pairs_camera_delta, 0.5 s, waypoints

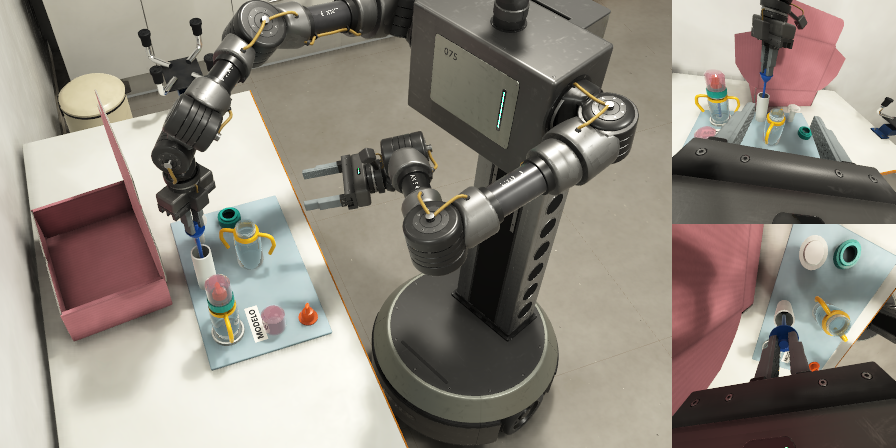R -285 1 1552, 2 66 75, 60 -61 52, 14. L -54 -71 1580, -98 18 10, -6 -75 66, 78. Base. Camera 1366, -2 -66 -75

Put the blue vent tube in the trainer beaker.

R: position x=+57 y=-66 z=-16 rotation rx=+0.2 ry=+0.1 rz=-0.1 grip=-2 | L: position x=+0 y=+0 z=+0 rotation rx=+0.1 ry=+0.2 rz=-0.2 | base forward=+0 left=+0 turn_left=+0.0
